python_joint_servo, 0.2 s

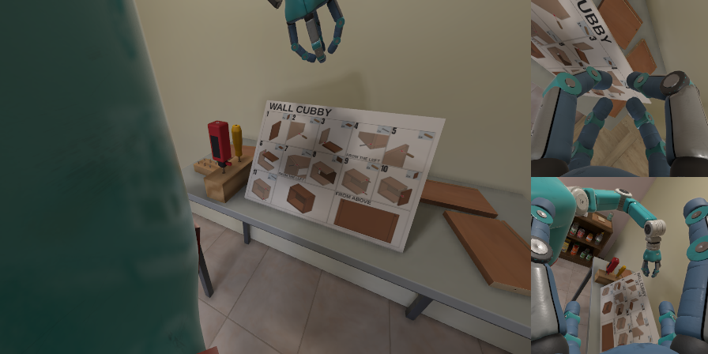R joints 62 35 -8 104 133 -75 76, 340 -79 626, -40 91 -7, 90 37 -25, 126, tips 0 -73 123, 72 0 123, 0 72 123, -72 0 123. L joints 35 96 -23 123 79 -69 -91, 453 420 383, 57 0 -82, 58 71 40, 23, tips 0 18 123, 18 0 123, 0 -18 123, -18 0 123. Torso joints 581. Base. Head 60 33. Camera 120 77 376, 43 73 -54, 86 -51 0
right.servo_j([1.079, 0.609, -0.139, 1.816, 2.316, -1.309, 1.334])
right.gripper.move(0.126)
right.move_thumb(0.000, -0.073, 0.123)
right.move_index(0.072, 0.000, 0.123)
right.move_middle(0.000, 0.072, 0.123)
right.move_ring(-0.072, 0.000, 0.123)
left.servo_j([0.616, 1.668, -0.402, 2.141, 1.377, -1.204, -1.582])
left.gripper.move(0.023)
left.move_thumb(0.000, 0.018, 0.123)
left.move_index(0.018, 0.000, 0.123)
left.move_middle(0.000, -0.018, 0.123)
left.move_ring(-0.018, 0.000, 0.123)
torso.move(0.581)
base.move(0.000, 0.000, 0.000)
head.move(1.040, 0.569)

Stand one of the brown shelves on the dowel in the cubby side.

right.servo_j([1.081, 0.609, -0.140, 1.818, 2.314, -1.307, 1.336])
left.servo_j([0.605, 1.681, -0.396, 2.145, 1.384, -1.192, -1.582])
left.move_middle(0.000, -0.019, 0.123)
left.move_ring(-0.019, 0.000, 0.123)
base.move(0.007, 0.003, -0.063)
head.move(1.037, 0.570)
